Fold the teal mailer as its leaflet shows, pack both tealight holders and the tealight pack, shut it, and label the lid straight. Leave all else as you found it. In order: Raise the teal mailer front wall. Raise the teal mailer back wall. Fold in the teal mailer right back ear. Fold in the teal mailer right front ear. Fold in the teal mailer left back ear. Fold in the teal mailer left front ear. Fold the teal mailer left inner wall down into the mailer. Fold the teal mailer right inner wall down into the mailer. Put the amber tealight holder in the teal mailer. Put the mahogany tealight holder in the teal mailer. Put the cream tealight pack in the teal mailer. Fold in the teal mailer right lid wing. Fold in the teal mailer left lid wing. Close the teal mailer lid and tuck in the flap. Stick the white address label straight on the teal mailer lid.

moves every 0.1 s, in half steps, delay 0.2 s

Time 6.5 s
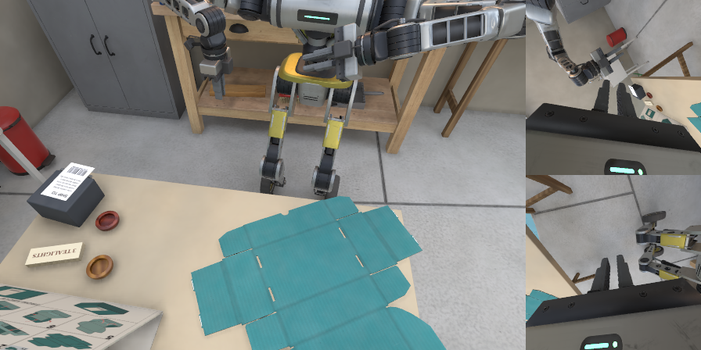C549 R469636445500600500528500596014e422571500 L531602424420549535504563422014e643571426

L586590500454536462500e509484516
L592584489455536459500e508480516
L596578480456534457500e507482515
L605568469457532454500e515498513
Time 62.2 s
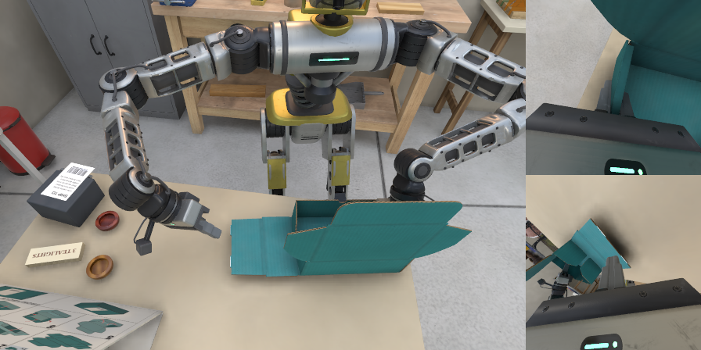C549 R476652336560580504425555537000e421602402 L579668333493588454401488493009e648597385

R538510501 L500502498497500514500
R552506502500502498500 L500502498496500504500
R560494503499500490500 L498502498497500490500
R556486503500500480500 L496502498498500480500
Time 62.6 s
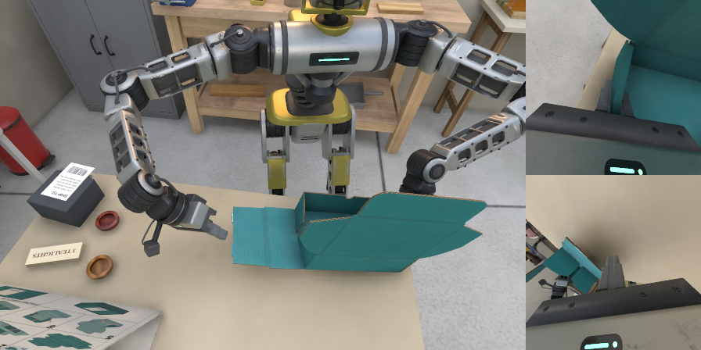C549 R482654336560580504425554538000e422603400 L580668333482586453403476493009e651598388

R544500502498498474500 L496502498500502474500
R530522501496494472524 L494502499500502474500
R524532500494492472500 L494502499498500480500
R524534500491492471500 L494502499497500490500e479490484
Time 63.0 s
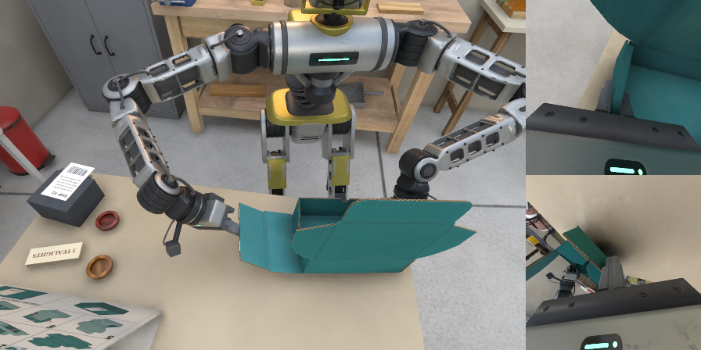C549 R493654336571570503434565537000e423607399 L580668333496589454401492493009e645597382

R532532497488490471500e511530491 L490502499498504500500
R546532498484486475532e517528483
R550496496480486500500
R552466504482488522510
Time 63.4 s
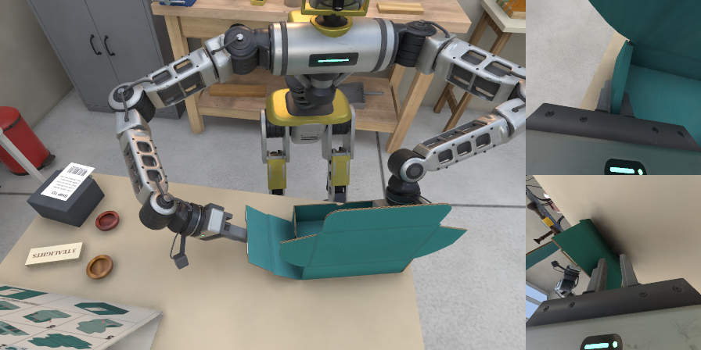C549 R498660336584554505447580527039e425613398 L579668333503589454400500493009e642595380

R565466505488492523500
R573482506493496517500
R569490508491494515500
R559488509485488515500
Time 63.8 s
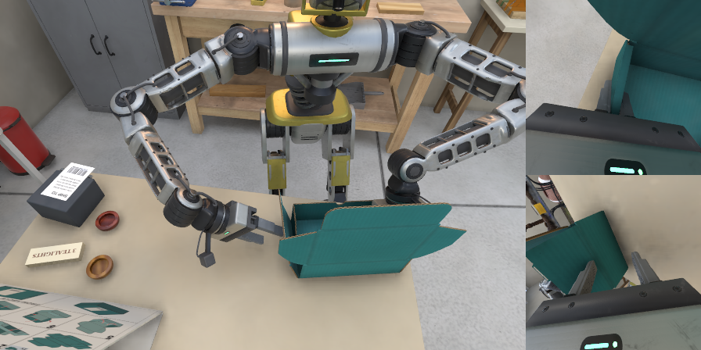C549 R511655337578563505437576514064e428610392 L579668333502589454400499494009e642595380

R551490512484482519500 L500502500498498498500
R545498512484482525495 L494502499
R527508508489488533500
R508512503495496541491e537468457
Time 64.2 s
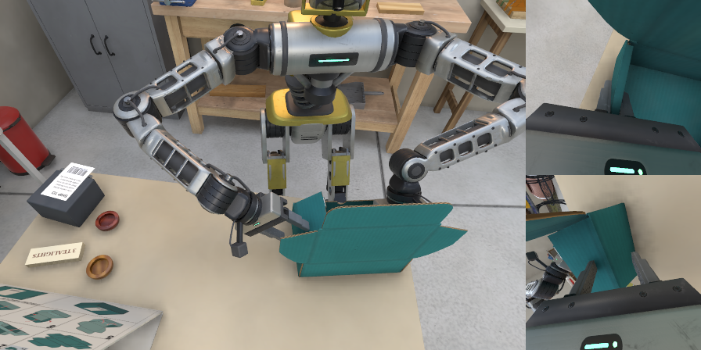C549 R522653338568573503427568500063e433608385 L580668333503589454400500494009e642595380

R502512500500500542500
R498512500500500542500
R498512500499500540500
R498514500497498538492
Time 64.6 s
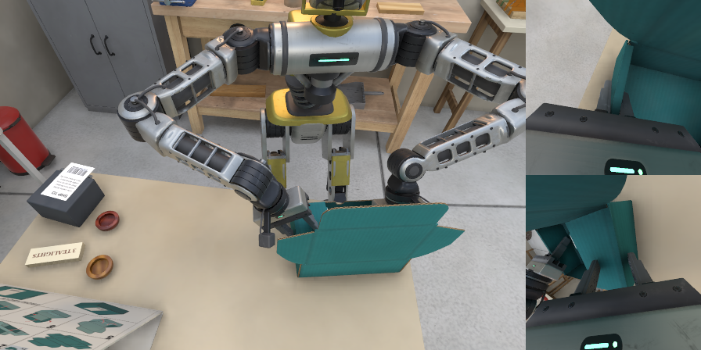C549 R525654339544590502410544496051e441601376 L579668333503589454400500494009e642595380

R498514500497498538500
R496514498497500536500
R497518488484502527500
R496526478469502517494
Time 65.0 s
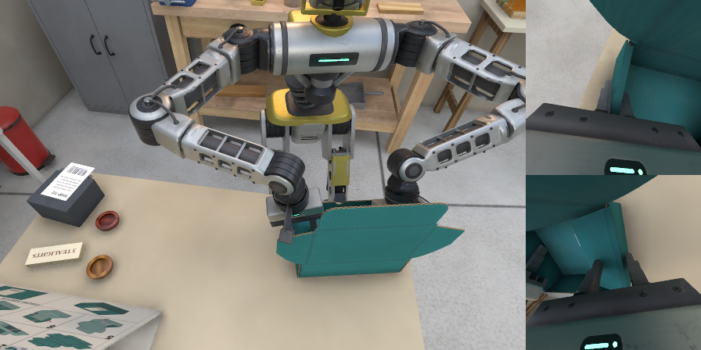C549 R525656339517599500402517494043e451597369 L579668333503589454400500494009e642595380

R496530472463502513500
R495532470461502511500
R497534464454502506500
R497536462452502500500
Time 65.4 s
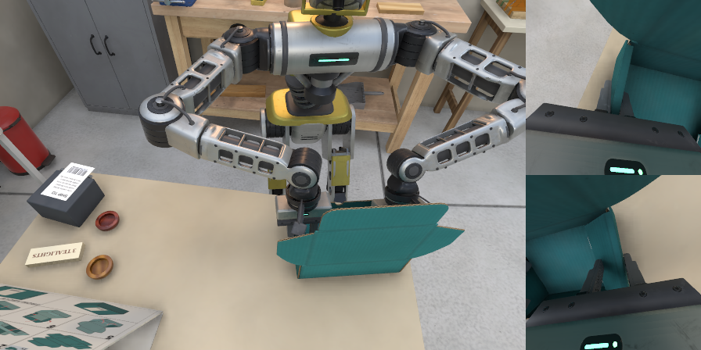C549 R524661334503598479400502494037e454597367 L579668333503589454400500493009e641595380

R496522474468500497500
R491508491488500499485
R488500497
R484502497500500502471
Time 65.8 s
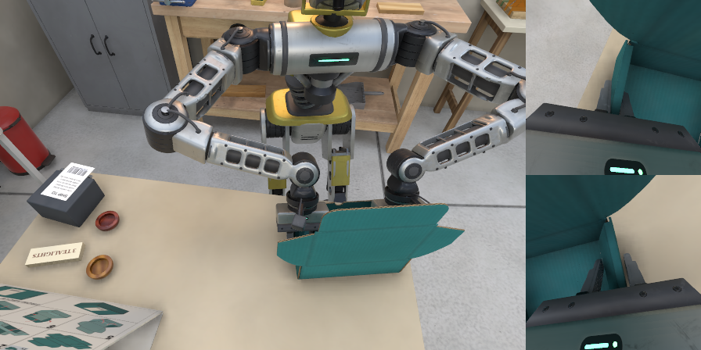C549 R523667329503588453400500494037e453600368 L579668333503589454400500493009e641595380

R488502497
R496502500
hold
R498502498
